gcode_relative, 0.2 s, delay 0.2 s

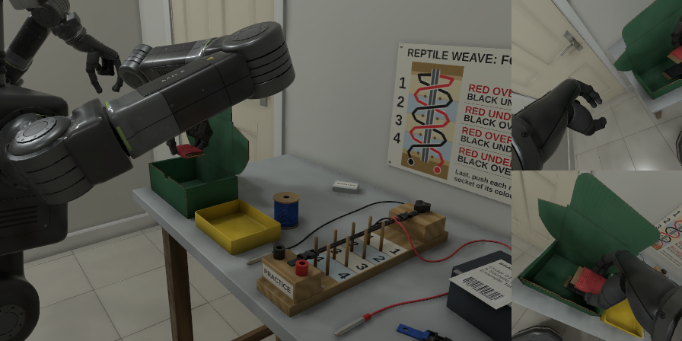R 431 -39 147, 2 11 -99, 97 -23 0, 45, tips 16 15 124, 24 74 125, 6 75 125, -10 43 56, -22 42 51. L 406 246 260, 0 0 -100, -98 17 0, 28, tips 15 -26 124, 23 -68 125, 7 -69 126, -10 -40 66, -22 -39 60. Base. Camera -178 -810 440, 69 63 -34, 67 -74 -1

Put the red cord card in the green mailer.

T1 G91 G1 X-0.3 Y-0.3 Z0.1 A0.0 B0.0 C0.0 S29.7
T2 G91 G1 X-0.1 Y-0.4 Z0.1 A0.0 B0.0 C0.0 S28.3
